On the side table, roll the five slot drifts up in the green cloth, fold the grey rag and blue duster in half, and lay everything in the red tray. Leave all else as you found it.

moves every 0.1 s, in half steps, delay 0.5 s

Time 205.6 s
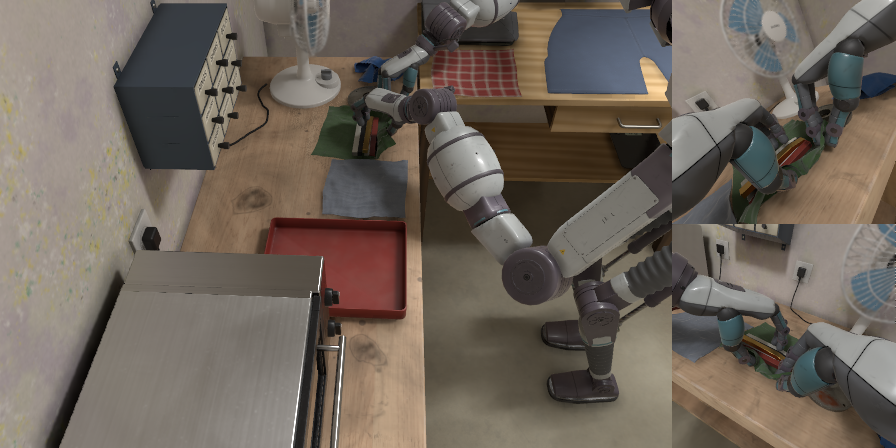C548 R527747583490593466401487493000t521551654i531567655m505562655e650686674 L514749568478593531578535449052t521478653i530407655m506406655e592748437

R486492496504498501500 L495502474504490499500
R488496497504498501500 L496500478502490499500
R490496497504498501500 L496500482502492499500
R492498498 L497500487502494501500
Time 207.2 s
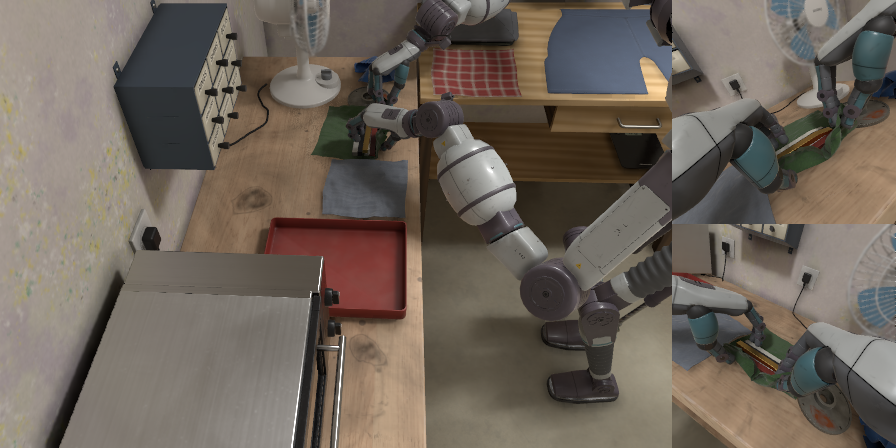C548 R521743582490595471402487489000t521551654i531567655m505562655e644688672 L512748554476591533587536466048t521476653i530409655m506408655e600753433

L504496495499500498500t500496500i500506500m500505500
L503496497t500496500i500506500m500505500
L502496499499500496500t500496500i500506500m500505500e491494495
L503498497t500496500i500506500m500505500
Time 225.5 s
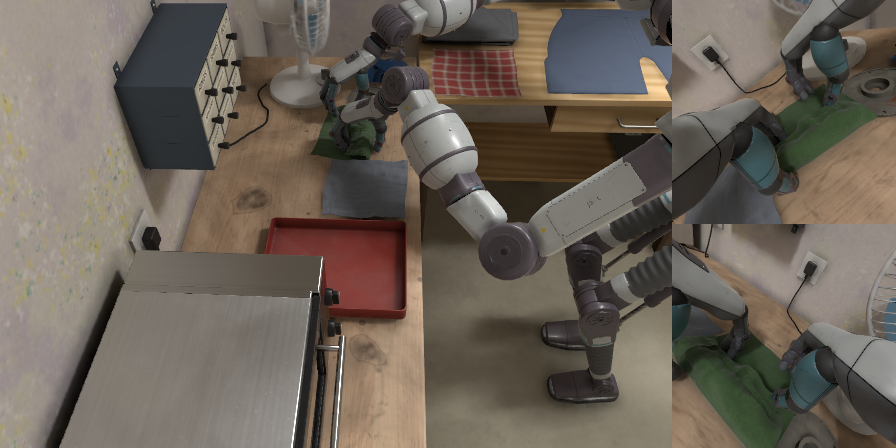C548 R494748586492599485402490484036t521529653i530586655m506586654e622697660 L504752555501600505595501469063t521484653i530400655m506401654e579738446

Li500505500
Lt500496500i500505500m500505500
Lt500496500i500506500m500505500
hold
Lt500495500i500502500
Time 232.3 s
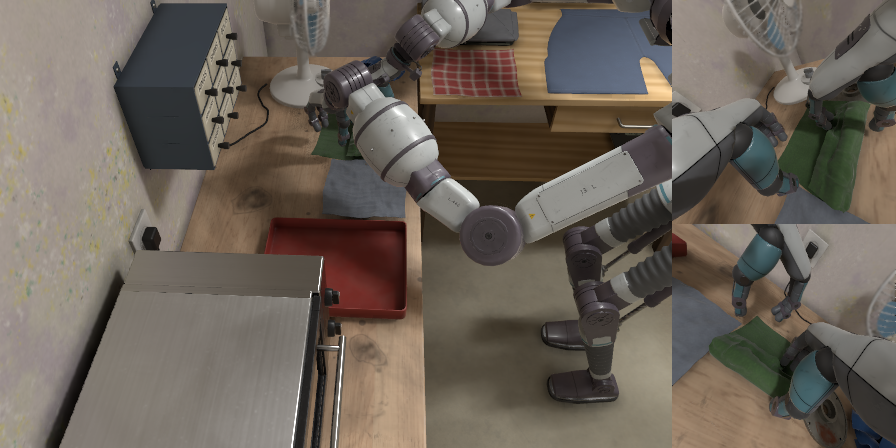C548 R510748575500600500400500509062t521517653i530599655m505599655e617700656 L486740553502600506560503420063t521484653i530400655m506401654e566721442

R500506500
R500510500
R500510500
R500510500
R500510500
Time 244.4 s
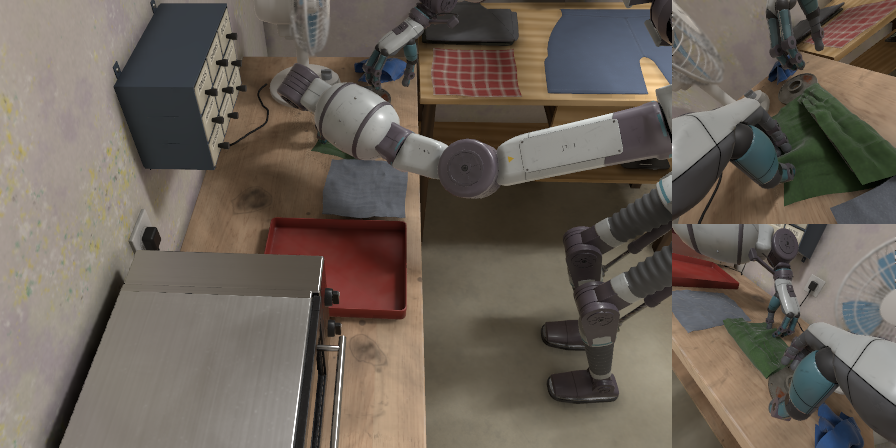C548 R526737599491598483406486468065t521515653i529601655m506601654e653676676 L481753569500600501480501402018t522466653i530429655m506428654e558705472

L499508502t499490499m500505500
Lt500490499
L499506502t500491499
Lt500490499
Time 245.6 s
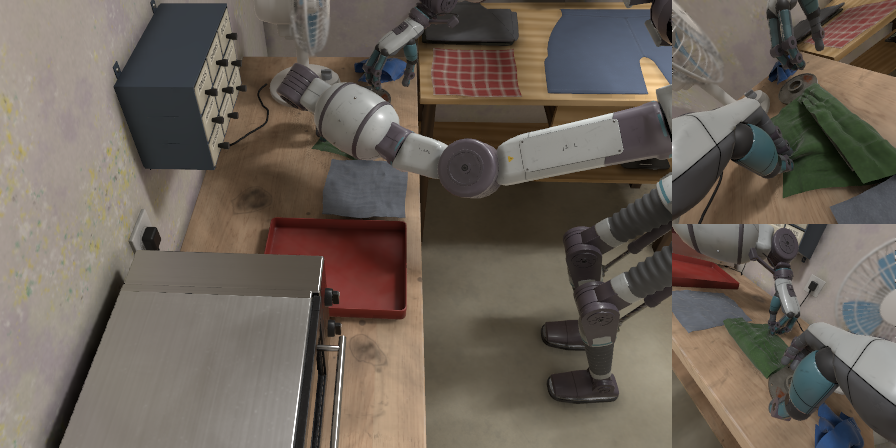C548 R526737599491598483406485468065t521515653i529601655m506601654e653676676 L481753569500600501481501402000t521457655i530439654m506442653e558705473

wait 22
L500504500
L502500501501500502500
L504494501503500503500
L506486500503500505500
L509480498505500505500
L513478499504500507500
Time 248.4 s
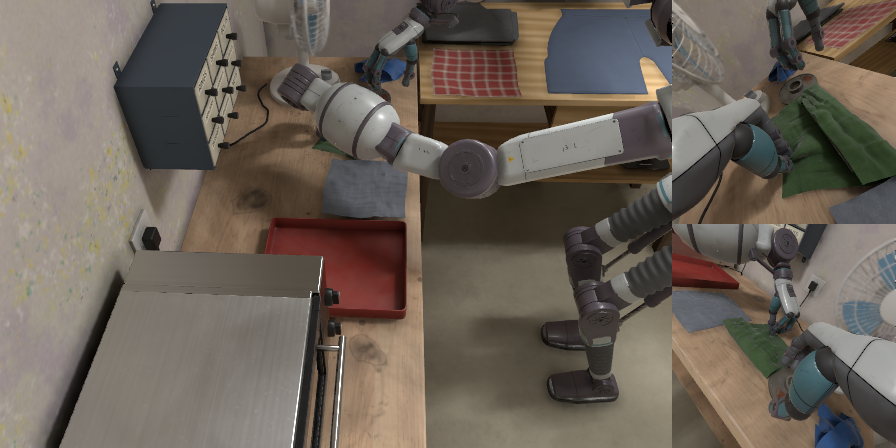C548 R526737599491598483406486468065t521515653i529601655m506601654e653676676 L481753569500600501481501402000t520456654i529440654m507443653e558705472

L515478500504498509500
L515478500503498511500
L516480500503500511500
L521480499506500510500
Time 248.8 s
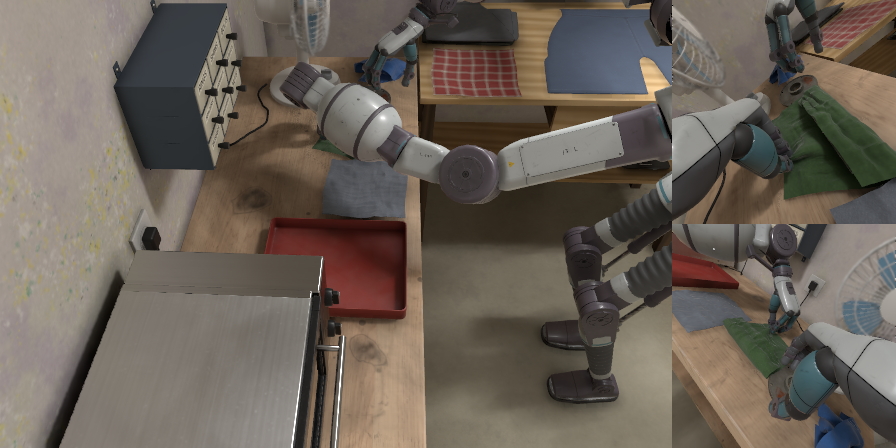C548 R526737599491598483406485468065t521515653i529601655m506601654e653676676 L482750569496600503481503402000t520456654i529440654m507443653e558708469

L521482499506500510500
L521482498503500511500
L523486498503500511500
L525488499503500511500
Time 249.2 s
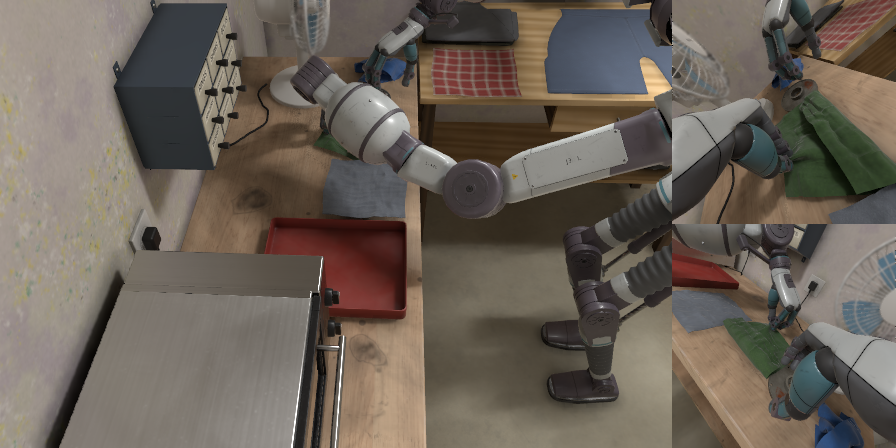C548 R526737599491598483406485468065t521515653i529601655m506601654e653676676 L485745569488599506481504402000t520456654i529440654m507443653e560712462

L527490499503500511500
L527492499503500511500
L527494499503500511500
L526494497503500511500
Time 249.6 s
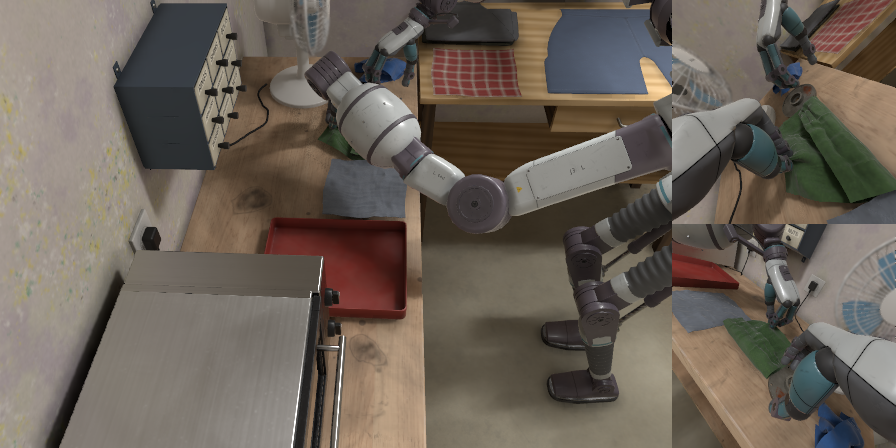C548 R526737599491598483406485468065t521515653i529601655m506601654e653676676 L489741569480598509481505402000t520456654i529440654m507443653e562716456

L525496499504500509500
L521496499504500507500
L515496500503500505500
L511498499501500504500
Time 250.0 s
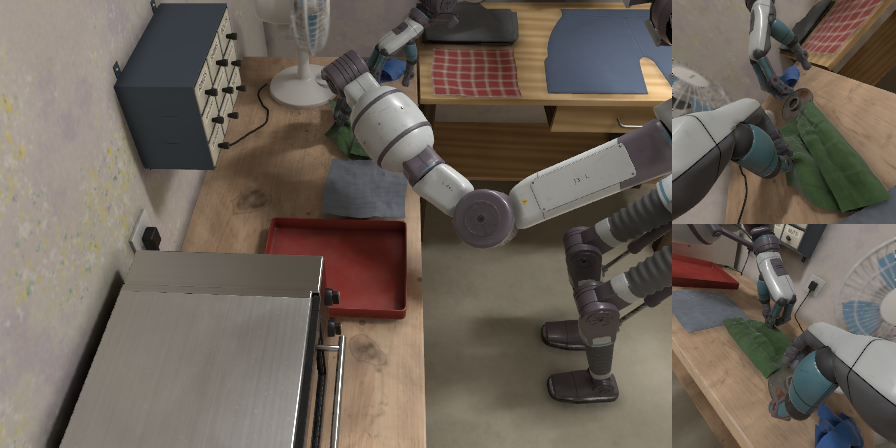C548 R526738599491598483406485468065t521515653i529601655m506601654e653676676 L494739569473596511481506402000t520456654i529440654m507443653e564719452

hold
hold
hold
hold
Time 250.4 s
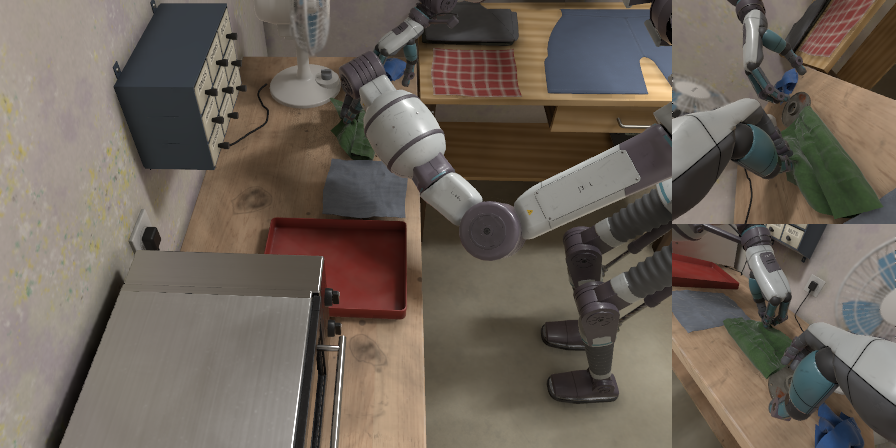C548 R526737599491598483406486468065t521515653i529601655m506601654e653676676 L498738568466593514481507402000t520456654i529440654m507443653e567724446

hold
hold
hold
L504502501499500502500
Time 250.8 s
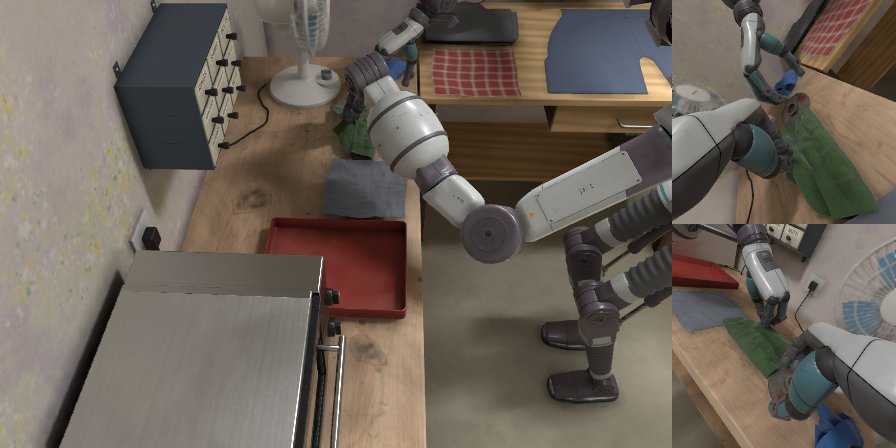C548 R526738599491598483406486468065t521515653i529601655m506601654e653676676 L499738568465593514481507402000t520456654i529440654m507443653e567724446

L508502500501498504500
L513502499503498505500
L517502498502500507500
L521504498504500509500
L524508496503498511500
L526508497503498511500
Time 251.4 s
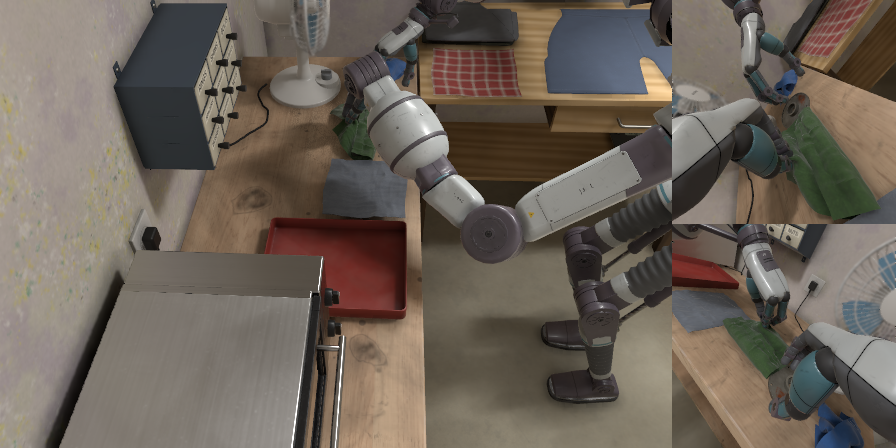C548 R526738599491598483406486468065t521515653i529601655m506601654e653676676 L499738568464592514481507402000t520456654i529440654m507443653e568725445

L525508499503500511500e516516478
L523512498503500511500
L521514498504500509500
L523516500504500509500
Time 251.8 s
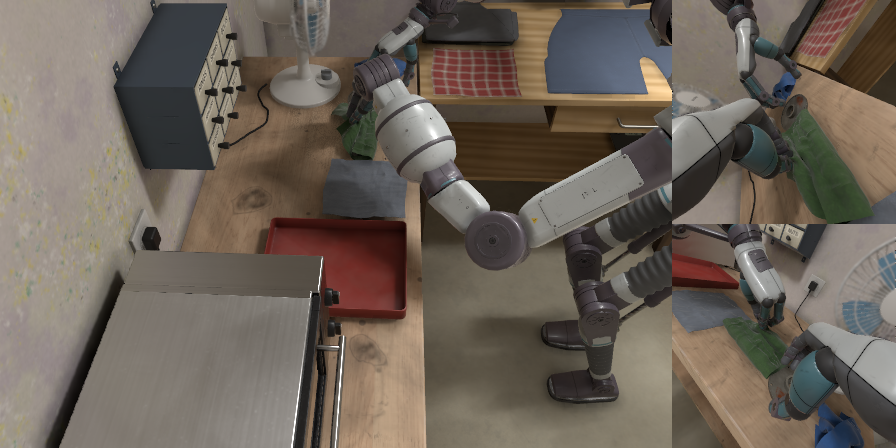C548 R526738599491598483406486468065t521515653i529601655m506601654e653676676 L503739568459590515481508402000t520456654i529440654m507443653e571728442

L521516499504498509500
L519514499504498509500
L515512498502500507500
L511508499501500504500
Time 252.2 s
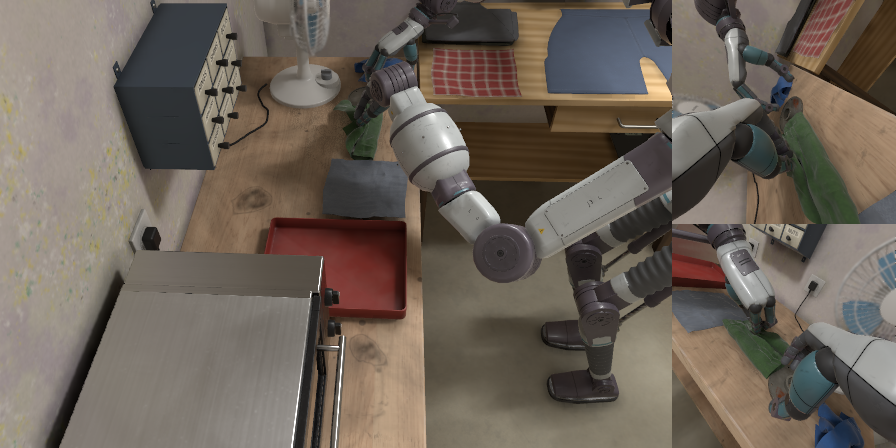C548 R526738599491598483406486468065t521515653i529601655m506601654e653676676 L508740567451586517481509402000t520456654i529440654m507443652e575732437

L508508500501500504500
hold
hold
hold
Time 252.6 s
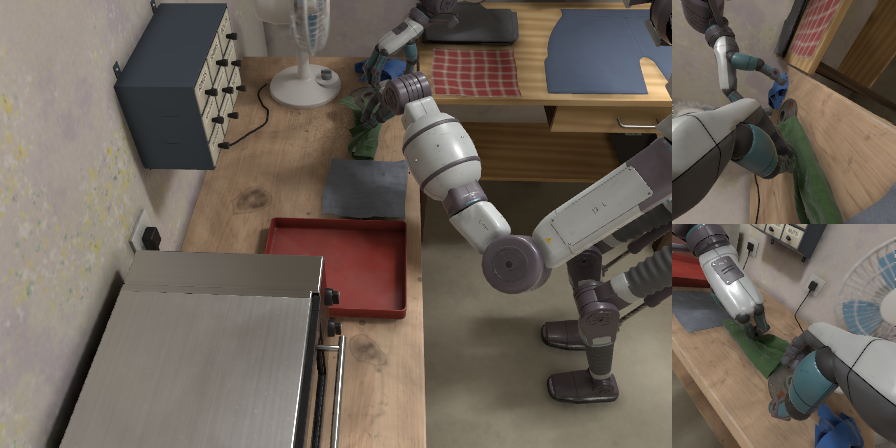C548 R526738599491598483406486468065t521515653i529601655m506601654e653676676 L512743567446582519481510402000t520456654i529440654m507443652e579736435

hold
hold
R495498496501502498500t500497500i501503500m500503500 L500500500502500499500
R486494492501504496500t500493500i501507500m500507500 L501500498505498497500
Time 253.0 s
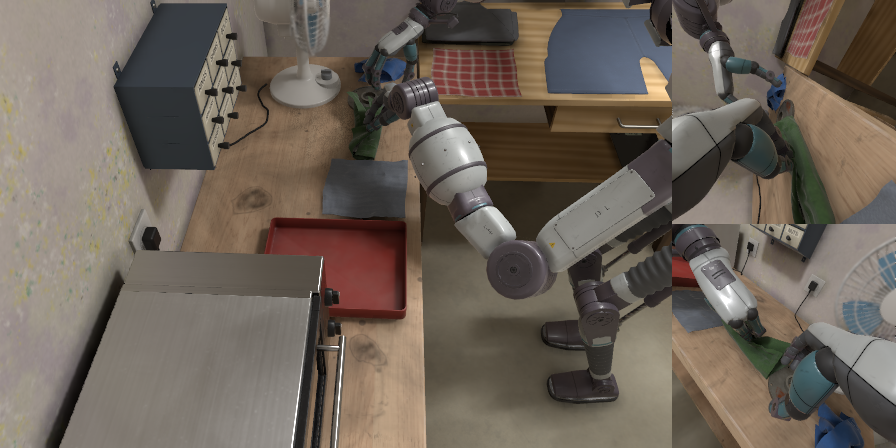C548 R526738599491598483406486468065t521515653i529601655m506601654e653676676 L513744567444580519481510402000t520456654i529440654m507443652e581738434

R477490485501508496500t500490500i500510500m500510500 L499500498509498496500
R472488482504510495500t500490500i500510500m500510500 L499500498512498495500
R462488479504512493500i500506500 L499502498514496494500
R455488475505512491500 L501502498517496492500
R451490474505512491500 L499502498519496493500
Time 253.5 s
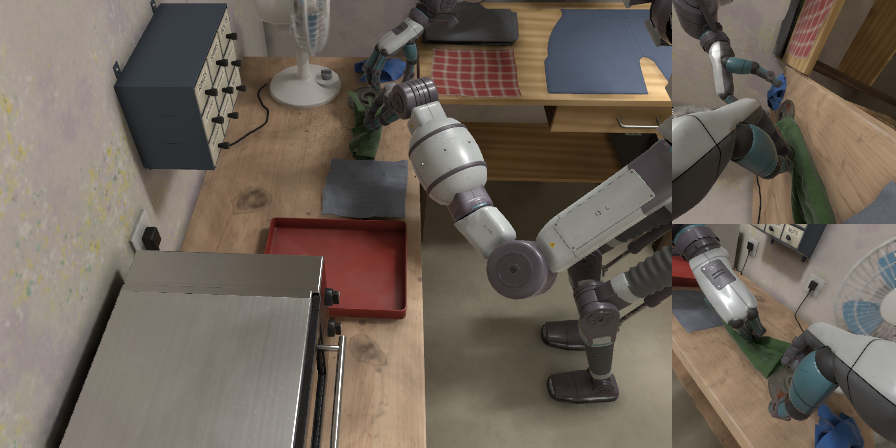C548 R525737599491598483406486469068t521514653i530602655m506602654e651678676 L513744567444581520481512402000t520456654i529440654m507443652e581738434

R451494476505512491500 L499502496519496493500
R451498476504510493500 L501502498519496493500
R450502478504508495500 L499500498519496493500
R455504484503508497500 L499500498516496494500
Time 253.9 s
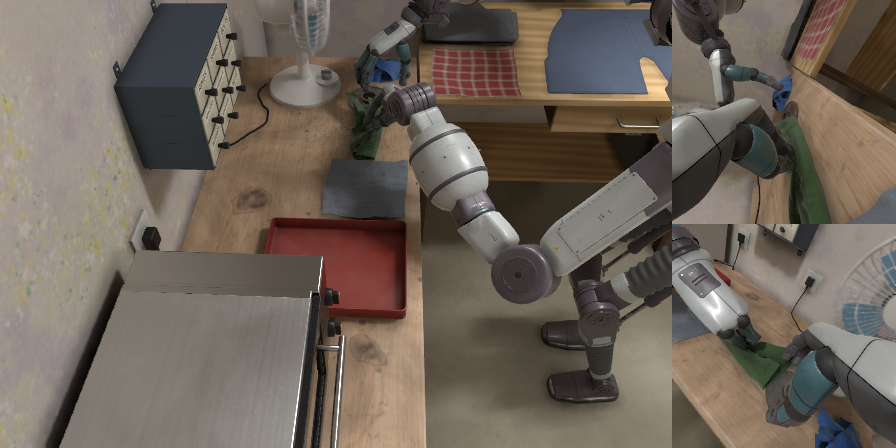C548 R519735595495599485403492476089t521503653i530613655m506613654e641683672 L513744567447581526484521403000t520456654i529440654m507443652e585741432

R464504486503506497500e458508478 L501500498514498495500
R474502489503504497500 L500500500509498496500
R481500493502504499500 L500500500507498498500
R491500495
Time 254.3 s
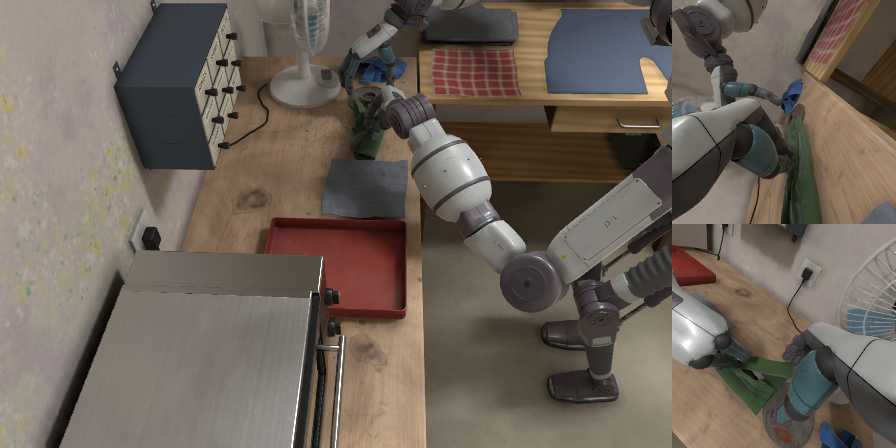C548 R508734591500599488401498483090t521502653i530613655m506613654e628689666 L513744567451580536489535407000t520456654i529440654m507444652e589745430

hold
hold
hold
R500504500t500503500i500498500m500497500
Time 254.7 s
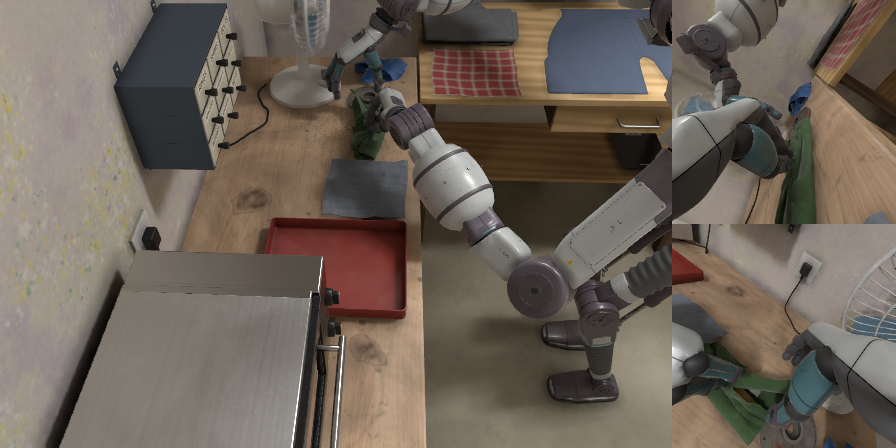C548 R501735588503599490401502487090t521502653i530613655m506613654e620691662 L513744566453578541492543410000t520456654i529440654m507444652e592747430

R502508501t500505500i500495500m500495500
R504514501t500505500m500495500
R504516501t500505500i500495500m500495500
R506518500499500502500t500505500i500495500m500495500
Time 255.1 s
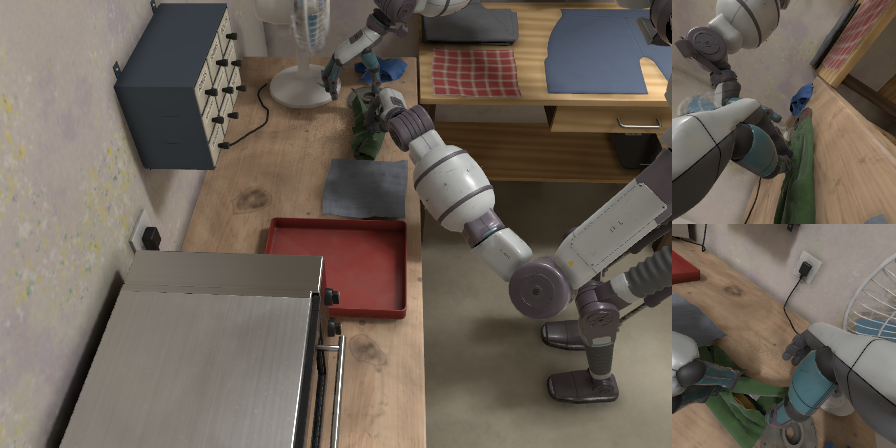C548 R501735588503599490401502488090t521502653i530613655m506613654e620691662 L513744566453578542492544410000t520456654i529440654m507444652e592747430

R506518500t500504500i500495500m500495500
R506518500t500504500i500495500m500495500
R504516499t500504500i500495500m500495500
R504516499t500504500i500495500m500495500
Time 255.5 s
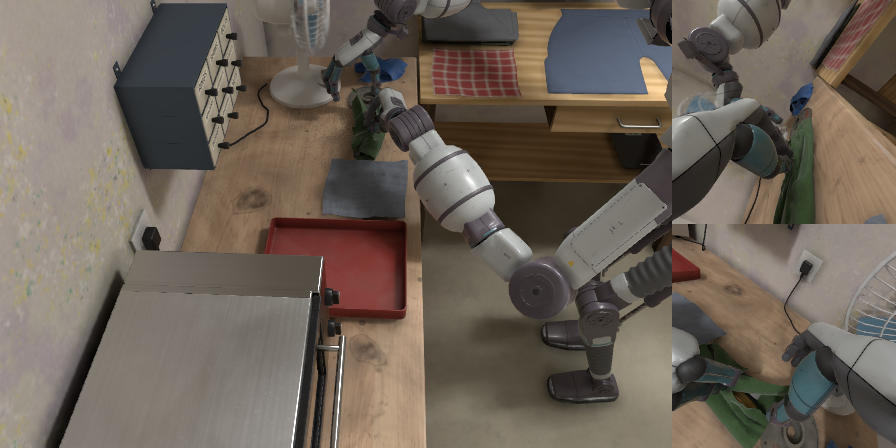C548 R501737588503599490401502488081t521507653i530609655m506609654e621692662 L513744566453578542492544410000t520456654i529440654m507444652e592747430

R506516500499498502500t500504500i500495500m500495500
R506514502t500504500i500495500m500495500
R504512501t500504500i500495500m500495500
Rt500504500i500495500m500495500
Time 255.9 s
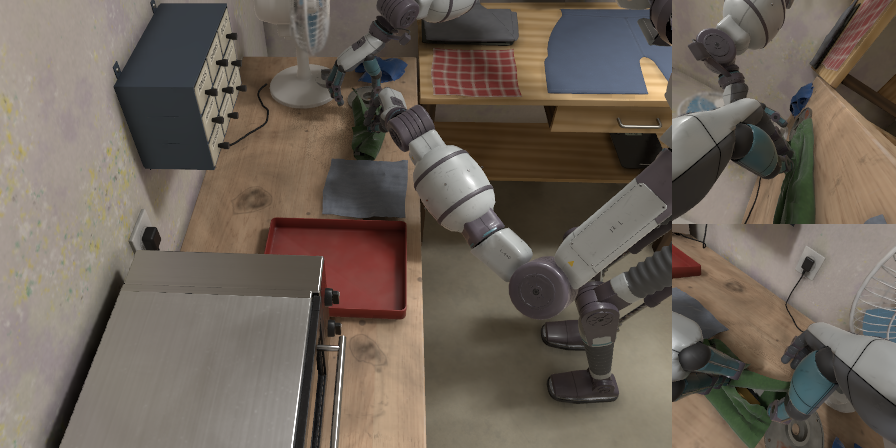C548 R502740588502599490401501488070t521512653i530602655m506602654e622693662 L513744566453578542492544410000t520456654i529440654m507444652e592747430

Rt500504500i500495500m500495500
R502500499t500504500i500495500m500495500
Rt500504500i500495500m500495500
Rt500504500i500495500m500495500
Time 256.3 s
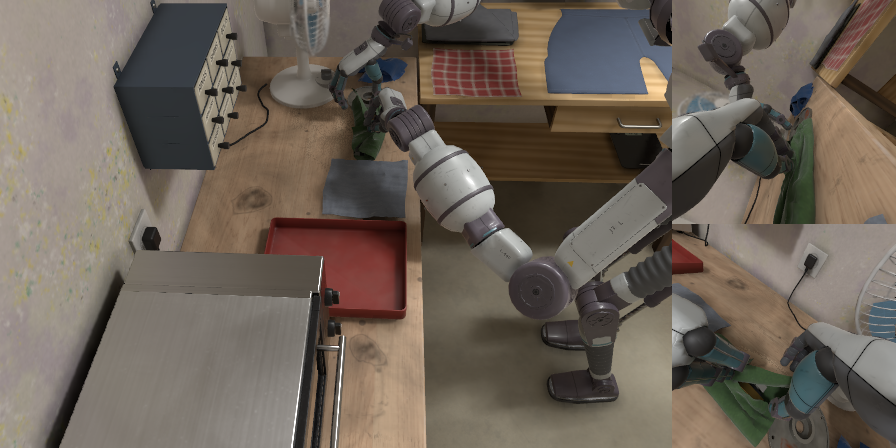C548 R503743588501599490401500487059t521517653i530596655m506596654e624694663 L513744566453578542492544410000t520456654i529440654m507444652e592747430

R502500501t500505500i500495500m500495500
Rt500505500i500495500m500495500 L500500500501500498500
R502500499t500505500i500495500m500495500
R502500499t500505500i500495500m500495500
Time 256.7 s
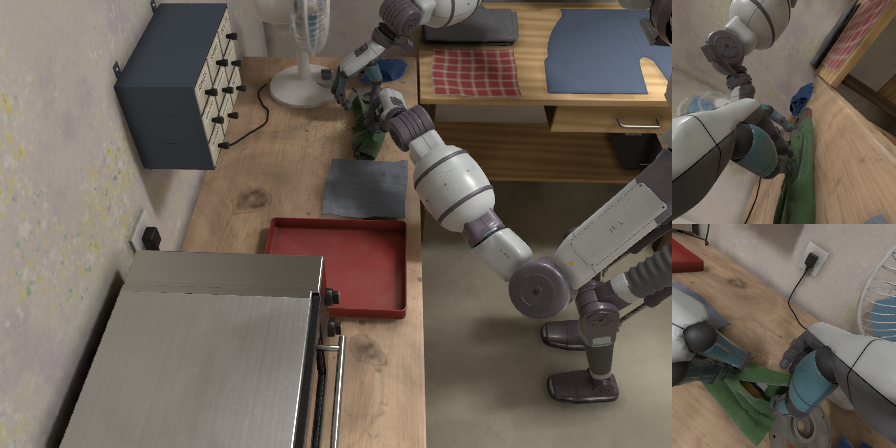C548 R504744587501599490401500487048t521521653i530590655m506590654e624694663 L513744566453578542492544410000t520456654i529440654m507444652e592747430

R504502499t500505500i500495500m500495500
Rt500505500i500494500m500495500
R502500501t500505500i500494500m500495500
R502500501t500505500i500494500m500495500
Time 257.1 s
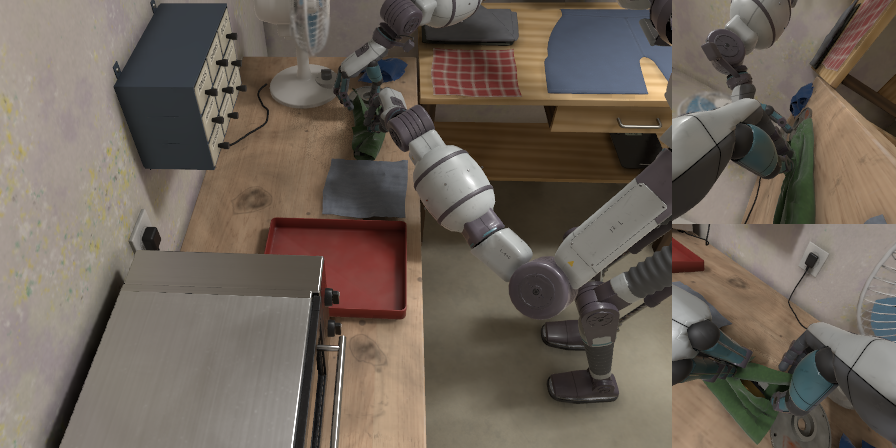C548 R504744587501599490401500487036t522527653i530583655m506583654e624694663 L513744566454578542492544410000t520456654i529440654m507444652e592747430

R502500499t500505500i500494500m500495500
R502502499t500505500i500494500m500495500
Rt500505500i500494500m500495500
R502500501t500505500i500494500m500495500
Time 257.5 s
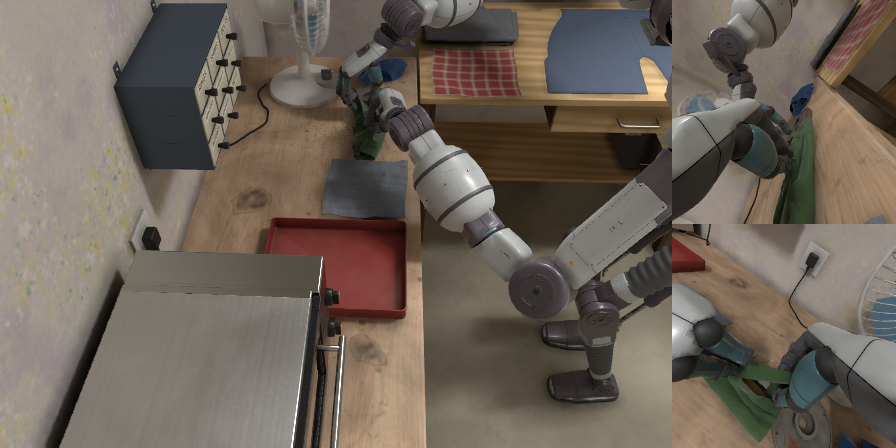C548 R505744587501599490401500487024t522532653i530577655m506577654e625694663 L513744566454578542492544410000t520456654i529440654m507444652e592747430

R502500501t499505500i500493500m500495500
Rt499505500i500493499m500495500
Rt500506500m500495500
Rt500506500m500495500
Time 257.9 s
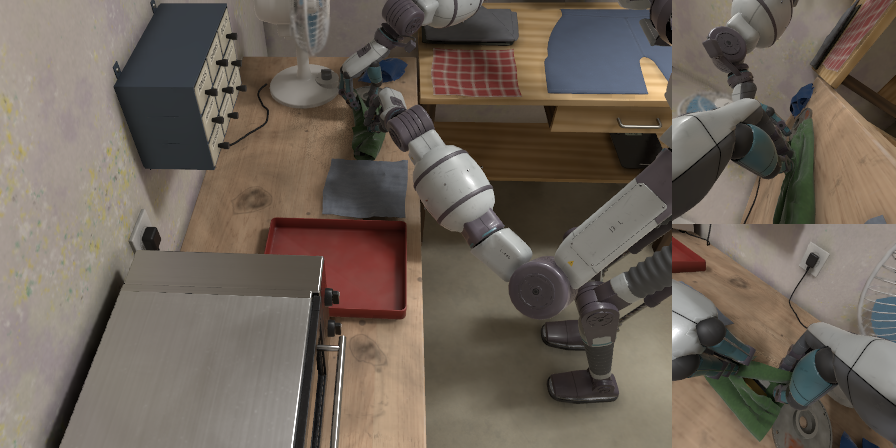C548 R505744587501599490401500487011t522538653i530569655m506571655e625694663 L513744566454578542492544410000t520456654i529440654m507444652e592747430

Rt500507499
Rt500508499
Rt501511496i499492497m500497498
Rt502520493i499486495m500494497
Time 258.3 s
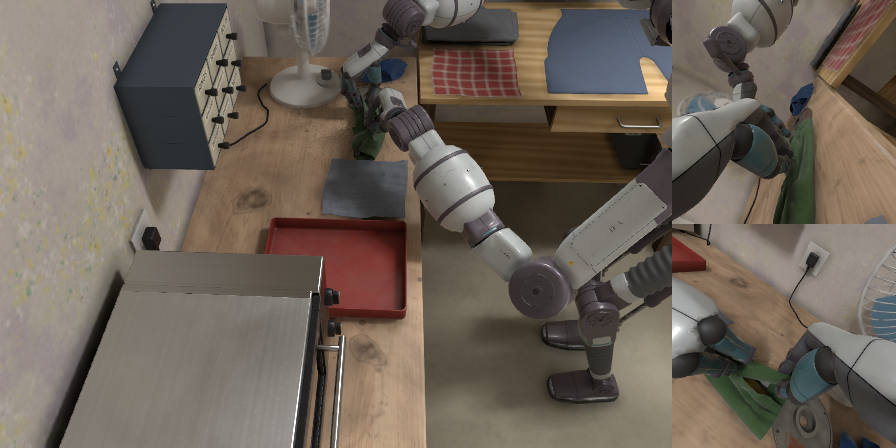C548 R505744587501599490401500487000t521544654i530562655m506565655e625694663 L513744566454578542492544410000t520456654i529440654m507444652e592747430

Rt503527490i499481492m501492496
Rt503527490
hold
Ri494486494
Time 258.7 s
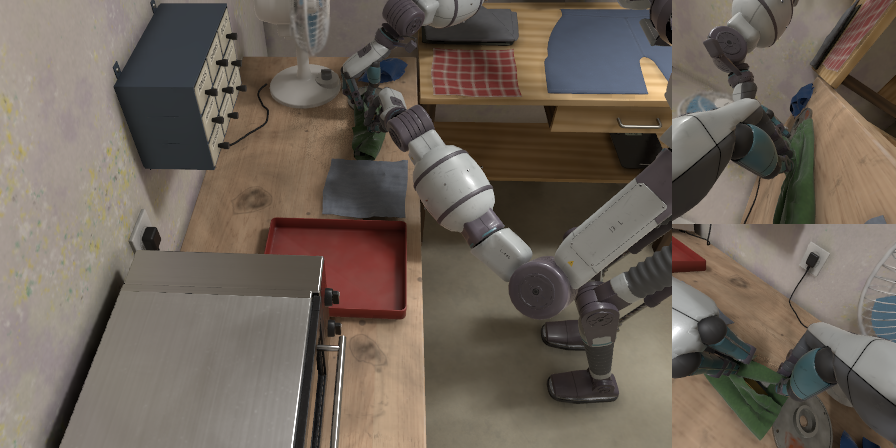C548 R505744587501599490401500487000t521546654i530564655m506561655e625694663 L513744566454578542492544410000t520456654i529440654m507444652e592747430

Ri493487494
hold
Ri494486494
hold
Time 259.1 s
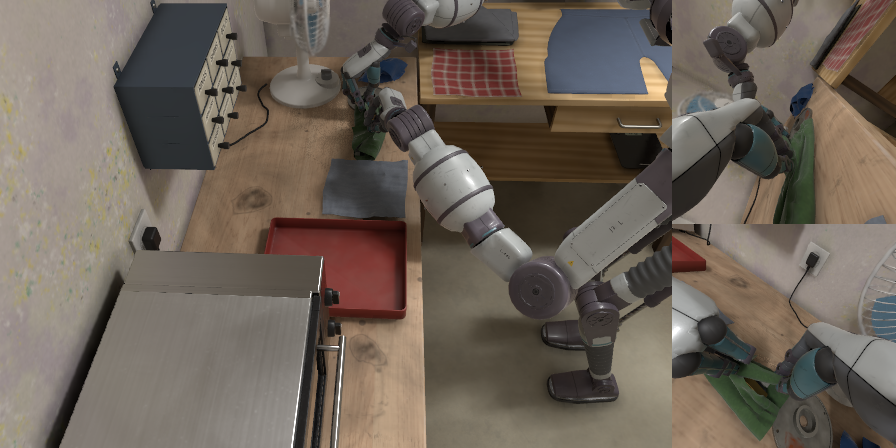C548 R505744587501599490401500487000t521549653i536559654m506560655e625694663 L513744566454578542492544410000t520456654i529440654m507444652e592747430

Ri497484493
Ri500483493
hold
hold
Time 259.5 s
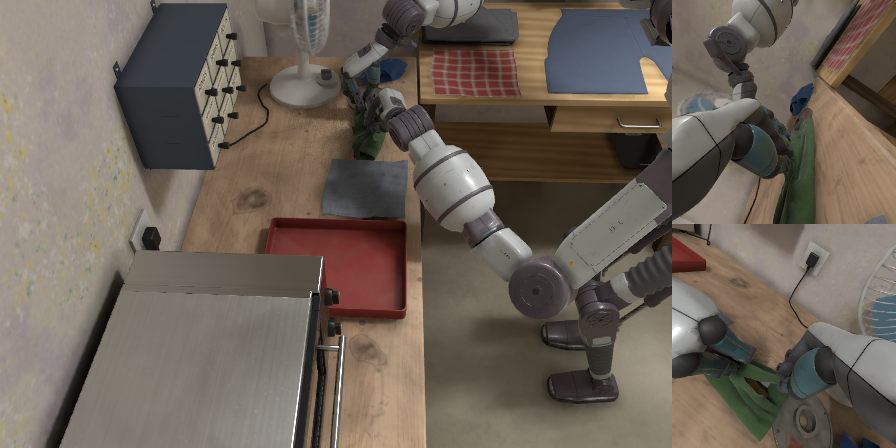C548 R505744587501599490401500487000t520550653i533561654m506560654e625694663 L513744566454578542492544410000t520456654i529440654m507444652e592747430

hold
L496498499498498499500
R498500501 L494494498497496497500
R495500503 L490488497496492493500
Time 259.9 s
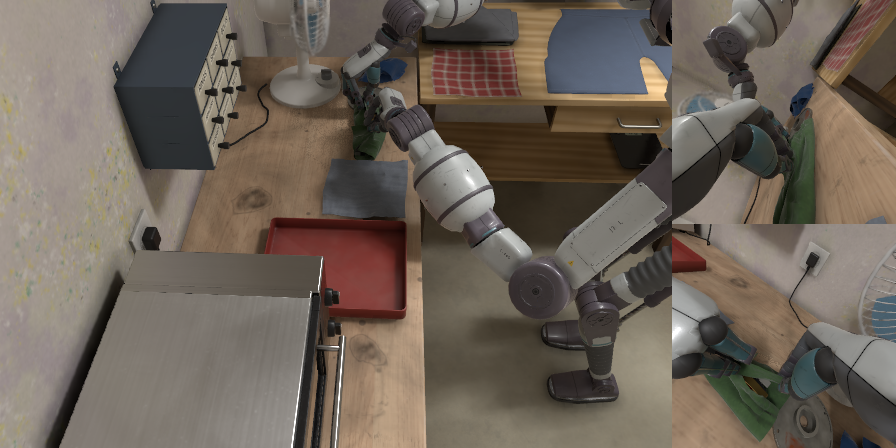C548 R505744587501599489401500487000t517549653i525562654m506562655e625694663 L513744567454578542492544410000t520456654i529440654m507444652e592747430

R495498503 L485486496494490490500
R493498502502502501500 L478482496492488490500
R491498504 L476480496491486487500
R490500506502500501500 L474482495490484485500
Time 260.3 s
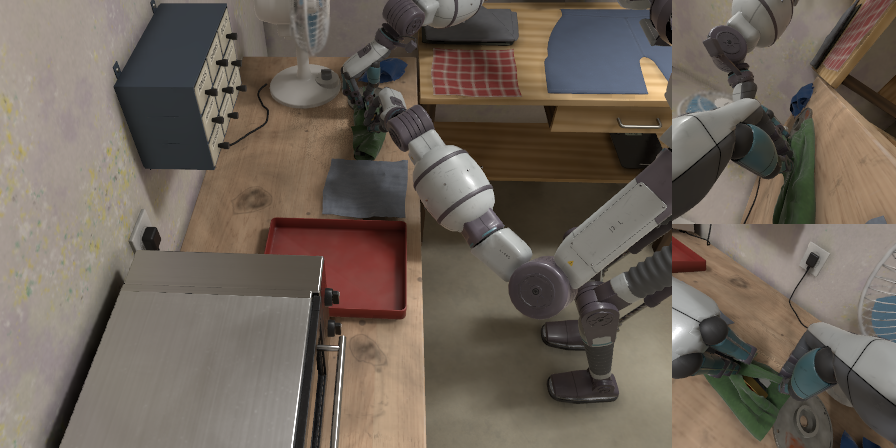C548 R505744587501599489401500487000t517549653i526562654m506562655e625694663 L512744566454579541493543410000t520456654i529440654m507444652e592747430

R492498508 L471484492490482485500
R492498508504500499500 L470488490490480483500
R491500510 L468492487491476479500
R491500510 L467494485491474479500e471474515
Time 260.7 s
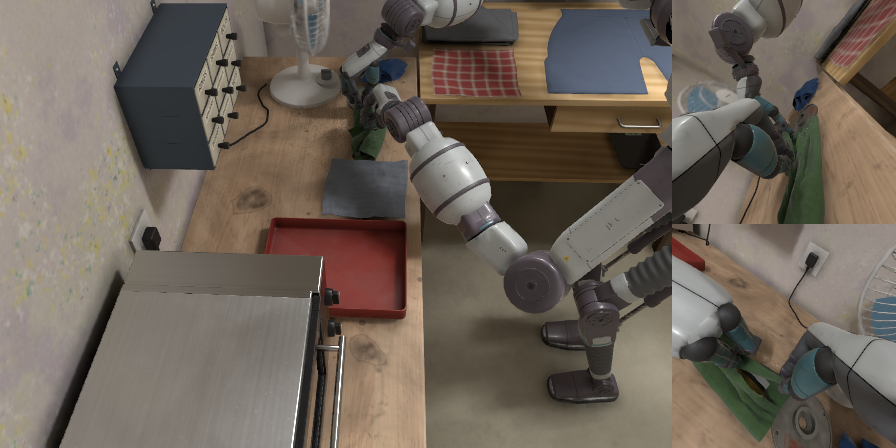C548 R504744587501599490401500488000t517549653i526562654m506562655e624694662 L509741566457583535503540408000t520456654i529440654m507444652e588745435

R492502512 L467494485493476479500e463462500
R492502512 L468496481494478484500e469466500
R494504515504500501500 L472498482494482486500e480478505
L476500481494486490500e481480501
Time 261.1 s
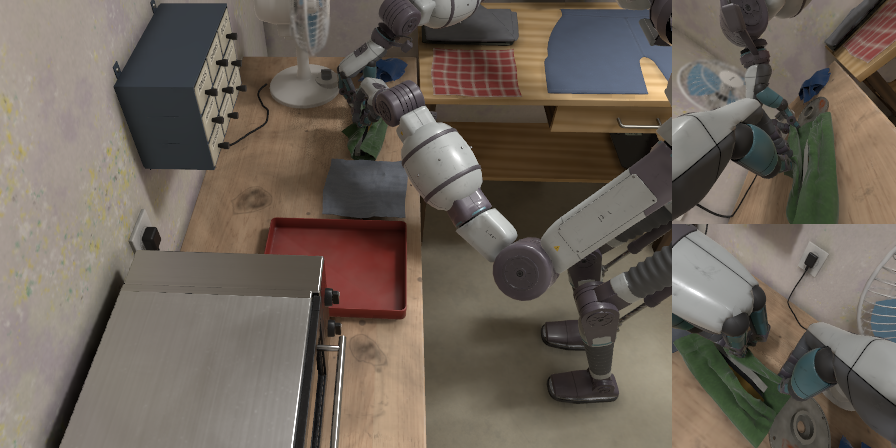C548 R502744587501600491401500488000t517549653i526562654m506562655e622694662 L504739565464590524519532407000t520455654i529438654m507443653e584742441

R500504516 L480498482494490492500i499519492e481480493
R500504516 L486500482495492496500m500506497e486484490
hold
hold
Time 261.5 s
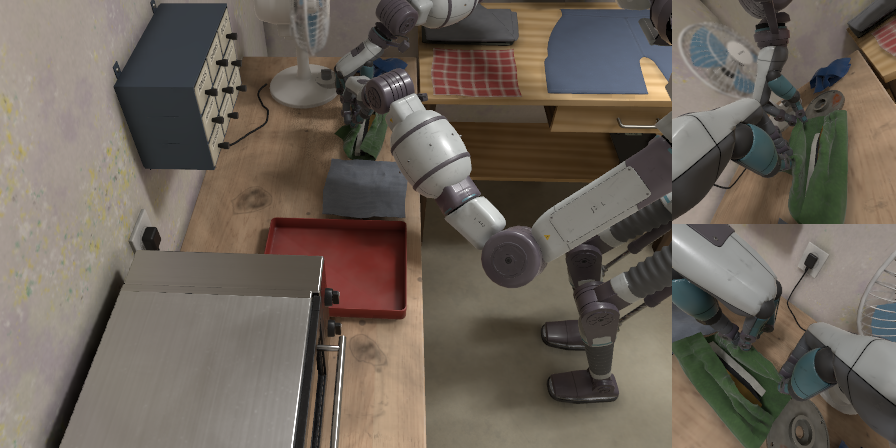C548 R500743587501600491401500488000t517549653i526562654m506562655e621695661 L499739564474595516538525411000t520453654i530437655m507442653e578736444

hold
hold
hold
hold
